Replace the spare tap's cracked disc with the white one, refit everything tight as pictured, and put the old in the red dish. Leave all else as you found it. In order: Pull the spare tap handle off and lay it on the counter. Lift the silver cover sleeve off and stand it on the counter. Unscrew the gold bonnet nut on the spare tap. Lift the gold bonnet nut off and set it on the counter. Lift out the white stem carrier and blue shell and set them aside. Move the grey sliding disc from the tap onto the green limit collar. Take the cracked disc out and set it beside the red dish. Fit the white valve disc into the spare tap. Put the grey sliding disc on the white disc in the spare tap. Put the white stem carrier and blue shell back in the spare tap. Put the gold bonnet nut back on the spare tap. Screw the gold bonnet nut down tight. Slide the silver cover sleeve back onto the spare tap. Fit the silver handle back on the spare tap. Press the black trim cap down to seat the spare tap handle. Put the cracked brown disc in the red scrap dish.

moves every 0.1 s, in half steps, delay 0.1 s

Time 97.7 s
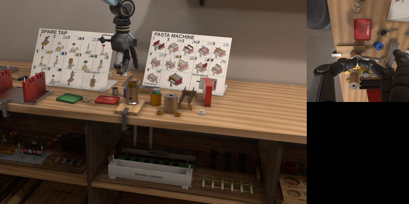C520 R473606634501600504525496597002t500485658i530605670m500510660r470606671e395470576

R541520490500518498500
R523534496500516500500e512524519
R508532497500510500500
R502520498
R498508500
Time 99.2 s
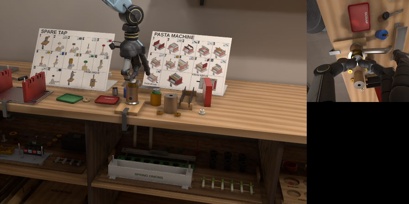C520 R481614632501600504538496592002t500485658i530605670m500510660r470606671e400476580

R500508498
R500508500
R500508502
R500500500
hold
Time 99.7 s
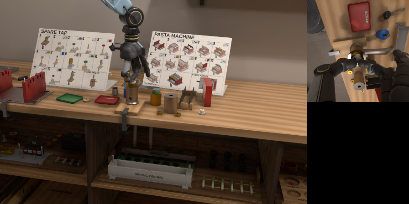C520 R481615632501600504538496592002t500485657i530605670m500510660r470606671e401477581

hold
hold
hold
hold
Rm500496498
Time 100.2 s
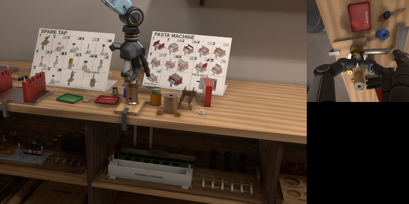C520 R481615632501600504538496592002t500485658i530605670m500510660r470606671e401477580

Rt500501500m500498499
R500500500500498500500t500499500m500499500
Rm500501500
R500500500500502500500t500499500
Rt500499500m500501500
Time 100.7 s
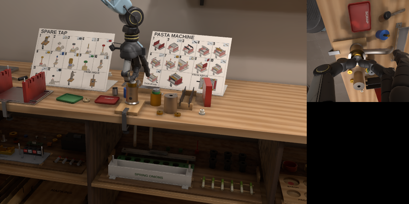C520 R481615632501600504537496593004t500484658i530605670m500511661r470606671e401477580

Rt500498500m500502500
Rt500494500i500502499m500507500r500502499
Rt500492500i500510494m500507500r500510493
R500494500t500495500i500512492r500514490
R500486500t500499500i500513491r500513490
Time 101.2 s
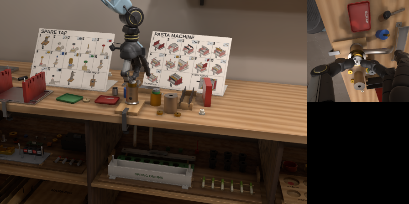C520 R481615632501600504538496592014t500480658i530608669m500516660r470608669e401477581

R500474500i500510492r500510492
R498466500t500502500i500507494r500506495
R500470500r500504497
R500480500i500502498
R500492500
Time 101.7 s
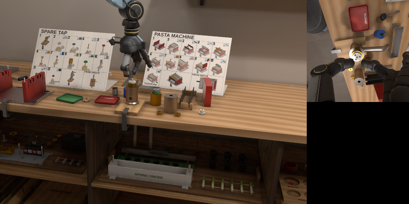C520 R481608632502600504538496592017t500479658i530623658m500519661r470624657e399474579

hold
Ri500501500
hold
Rt500500501
R500498500t500492508m500508507
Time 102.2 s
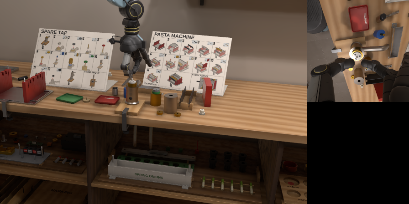C520 R481608632501600504538496592016t500479658i530625656m500519661r470625657e399473578

Rt500472519m500530518
Rt500447520m500549519
Rt500440511m500556510
hold
Rt500475497m500525497
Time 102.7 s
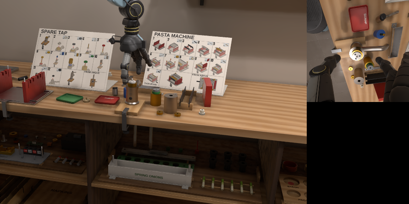C520 R481608632501600504538496592124t500426680i530625657m500574681r470625657e399473578

Rt500487496
Rt500494498
Rt500498499m500499500
R500494500t500503500m500494500
R500488500t500508500m500491500
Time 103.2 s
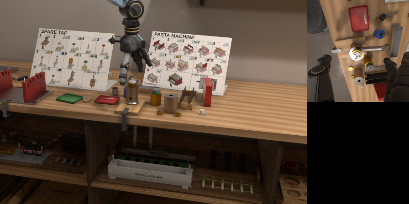C520 R481608632501600504538496592153t500409676i530625657m500589679r470625657e399473578

R500476500500498500500t500510499m500490499
R504468502500496500500t500510499m500490499
R512468503500494500500t500509499m500490499
R521476506500494500500t500507500m500490500
R535490510500494500500t500507500m500490500
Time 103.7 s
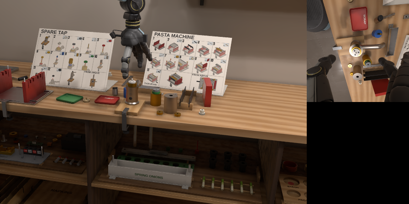C520 R482601632501600504535496594126t500423676i530625657m500572678r470624657e398472577

R547504513500494500500t500507500m500489500
R558514518500492500500t500507500m500489500
R566520521500492500500t500508500m500489500
R568522521500492500500t500508499m500489500
R562524519500492500500t500509500m500488500
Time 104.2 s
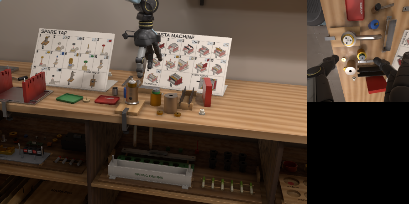C520 R497603637501600503529497596101t500433676i530625657m500556678r470624657e407480579

R551530515502492498500t500509500m500488500
R537536510502492498500t500509500m500488500
R521540506502492498500t500509500m500488500
R510538505500494498500t500509500m500495500
R502528500t500509500m500495500
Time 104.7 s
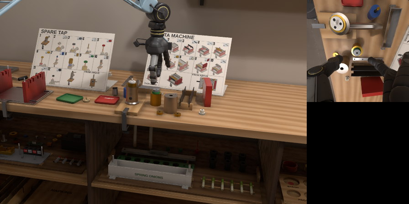C520 R507611640500600504522496597074t500443676i530625657m500540678r470624657e418492582

R500516500t500510500
Rt500511500
Rt500512500
Rt500502499i500499501m500495499r500499501
Rt500501500i500499500m500499500r500500499
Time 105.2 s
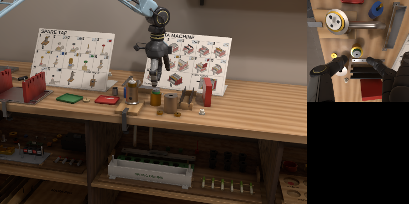C520 R508615640501600504521496598054t500459676i530625657m500536678r470624657e419494583

R500500498t500502500
Rm500499500r500501499
Rt500505499i500500499m500495499r500499500
Rt500502500i500505495m500501500r500504496
R500502500m500499500
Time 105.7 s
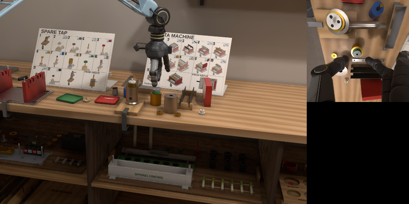C520 R508615640501600504521496598047t500462676i530618663m500532677r470619662e419494583

R500508500t500504500m500497500
R500518500t500505500m500496500
R500532500t500505500m500496500
R500540500t500505500m500496500
R498534498502498500500t500505500m500496500
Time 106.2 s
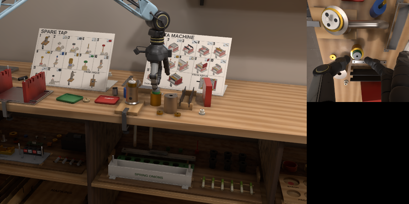C520 R508620640501600504521496598039t500466676i530619662m500529678r470619662e420496583

R498522498t500505500m500496500
R500512500500500500500t500505500m500496500
Rt500505500m500496500e497508510
Rt500505500m500496500
Rt500500501m500501500
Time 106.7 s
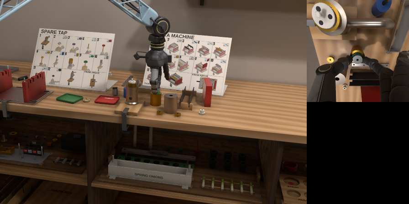C520 R508625640501600504520496598027t500473676i530619662m500523678r470619662e421499585

R500498498t500502499i500505496m500496499r500504496
Rt500504498i500501500m500493497r500499500
Ri500497503r500497503
Rt500505499i500493505m500493498r500496503
R500490500i500492506r500497502
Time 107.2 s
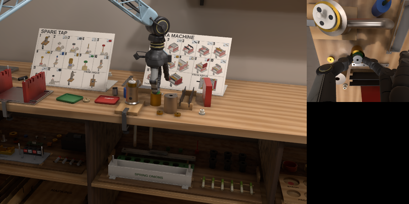C520 R508625640501600504520496598025t500474675i530618663m500522677r470615665e421499585

R498476500i500492506r500497502
R494454497i500492505r500495503
R484438494r500495503
R463432488r500495503
R438438481i500496502r500494503
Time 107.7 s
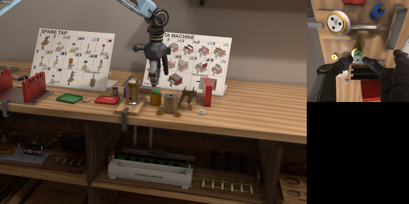C520 R506616639501600504520496598025t500474676i530607670m500523677r470609669e418493583

R422444478i500495503r500495503
R418448477i500495503r500495503
R424458478i500496502r500496502
R438472481
R457500488
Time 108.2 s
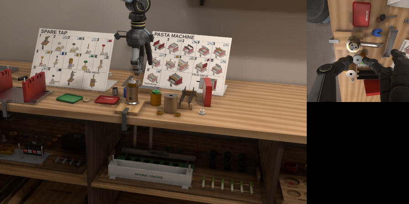C520 R487602634502600505520495598025t500474676i530601673m500523677r470602673e403474576

R473524493
R488532497
R496526498
R500514500
hold
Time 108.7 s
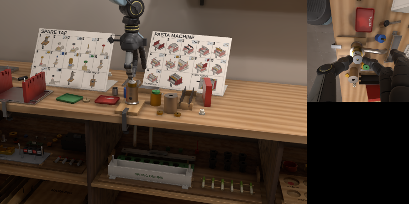C520 R481606631501600504520496598025t500474676i530600674m500523677r470600674e400472576

hold
hold
hold
R500502498
R500504496
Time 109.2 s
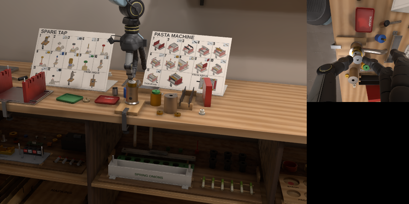C520 R481607632501600504520496598025t500474676i530600674m500523677r470600674e400473576

R500508498
R500510500
R500510500
R500510498
R500510498
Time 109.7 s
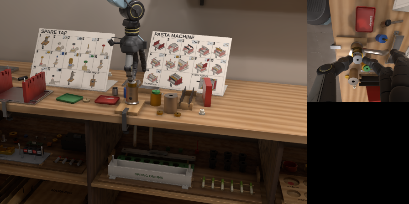C520 R481609631501600504520496598025t500474676i530600674m500523677r470600674e401473576

R500512500
R500512500
R500510500
R500506500
R500500500
